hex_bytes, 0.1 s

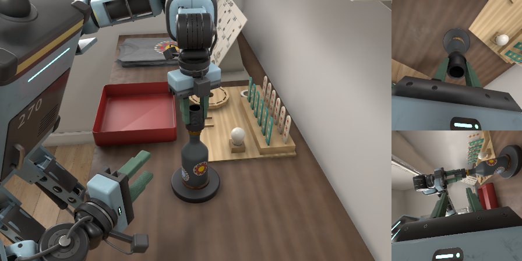R -101 441 461, 47 1 88, 0 100 -1, 44. L -5 453 654, 0 100 1, 88 0 48, 37. Base. Camera 695, 0 61 79, 100 1 0

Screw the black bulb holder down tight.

8008008008008008009A080080080080080080092A800800800
